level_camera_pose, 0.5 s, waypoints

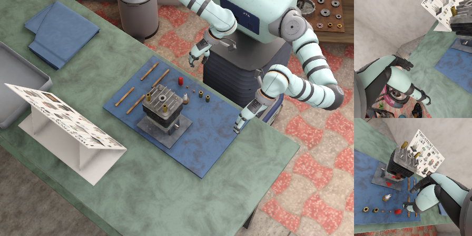R 53 1480 1050, -2 100 -1, -93 -2 -37, 16, tips 13 19 104, 13 60 105, 5 36 62. L 208 1433 775, 0 100 0, 75 0 66, 81, tips 13 7 104, 17 -86 105, 3 -86 105. Base. Camera 1719, -2 87 48, 100 2 0
R513870513498600499407498463016t500500500i500500500m500500500 L552858444500600500575500566081t500500500i500500500m500500500 B500500500

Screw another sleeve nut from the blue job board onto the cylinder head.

R517916511500600500407500464016 L552858444500600500575500566080
